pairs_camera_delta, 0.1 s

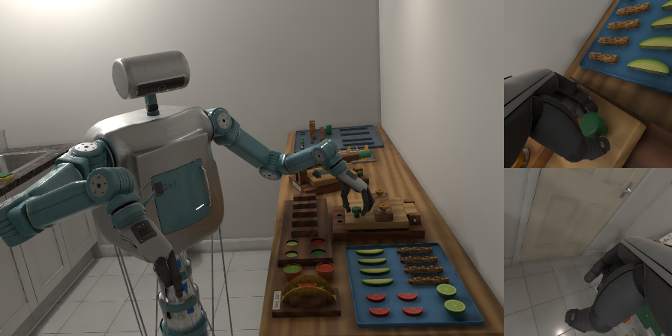R -153 220 858, 24 89 39, 54 21 -81, 29, tips 15 17 124, 15 77 125, 6 43 74. L 349 140 1510, 11 94 32, -86 -7 50, 36, tips 16 -21 124, 24 -72 126, 7 -73 125. Base. Camera 734, -11 -94 -31

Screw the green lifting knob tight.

R: position x=+0 y=+0 z=+0 grip=-1 thumb thumb_x=+0 thumb_y=+0 thumb_z=+0 middle middle_x=+0 middle_y=+0 middle_z=+0 | L: position x=+0 y=+0 z=-1 rotation rx=-3.2 ry=-27.4 rz=-9.0 grip=+1 thumb thumb_x=+0 thumb_y=+0 thumb_z=+0 index index_x=+0 index_y=+0 index_z=+0 middle middle_x=+0 middle_y=+0 middle_z=+0
